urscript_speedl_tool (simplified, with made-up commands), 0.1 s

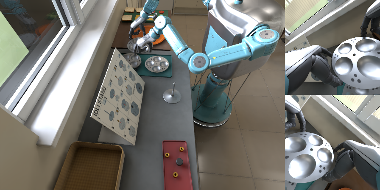R -56 655 975, 2 99 -16, -99 0 -17, 49, tips 11 0 124, 20 94 125, 6 34 76. L -20 654 827, -5 99 15, 94 0 33, 48, tips 12 -1 124, 22 -94 125, 6 -34 76. Base. Camera 810, -3 80 60, 100 3 0

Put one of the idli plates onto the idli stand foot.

right: speedl(in_tool([-0.002, 0.004, -0.001, 0.00, 0.00, 0.00]), a=5)
right: rq_move(129)
right: set_thumb([0.000, 0.000, 0.000])
right: set_index([0.000, 0.000, 0.000])
right: set_middle([0.000, 0.000, 0.000])
left: speedl(in_tool([0.000, 0.000, 0.000, 0.00, 0.00, 0.00]), a=5)
left: rq_move(129)
left: set_thumb([0.000, 0.000, 0.000])
left: set_index([0.000, 0.000, 0.000])
left: set_middle([0.000, 0.000, 0.000])
set_base([0.000, 0.000, 0.00])
